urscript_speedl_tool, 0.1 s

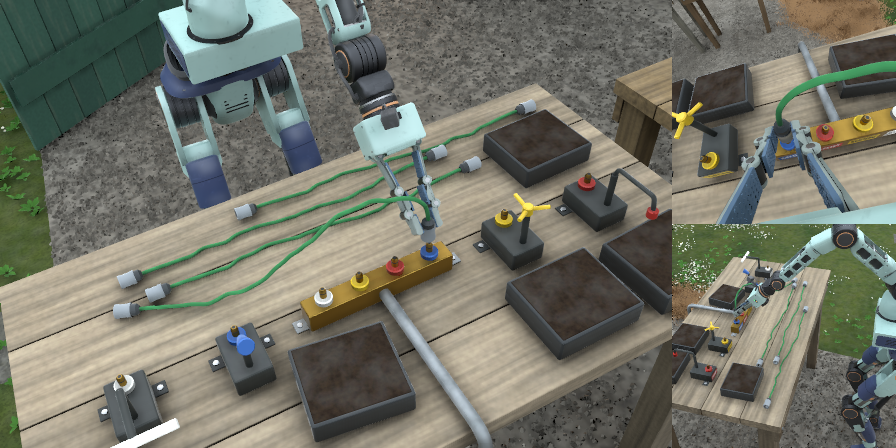R 73 785 784, 31 71 -63, -90 0 -44, 23. Base. Camera 900, -6 71 71, 100 9 0

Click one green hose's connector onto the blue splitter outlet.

speedl(in_tool([-0.023, -0.007, 0.035, 0.00, 0.00, 0.00]), a=5)
rq_move(253)
set_base([0.000, 0.000, 0.00])
